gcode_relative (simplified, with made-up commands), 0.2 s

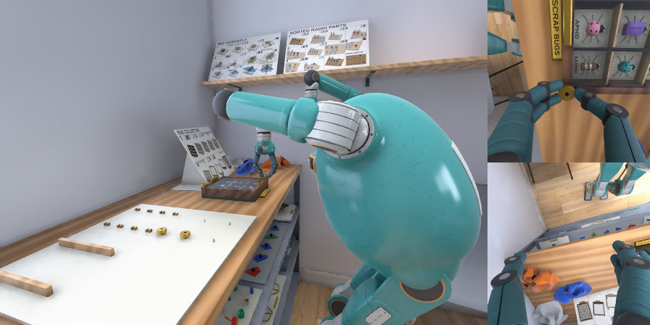R 291 -359 245, 0 0 -100, 0 100 0, 126, tips 0 -75 146, 12 74 147, -12 74 147. L 412 -100 63, -1 0 -100, 99 15 -1, 16, tips 0 16 145, 12 -16 146, -12 -18 146. Base. Camera -43 822 299, 51 -84 -17, -86 -52 -3

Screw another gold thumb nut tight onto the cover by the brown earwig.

T2 G91 G1 X0.3 Y0.0 Z-0.1 A-0.4 B-0.3 C-22.7 S1.3
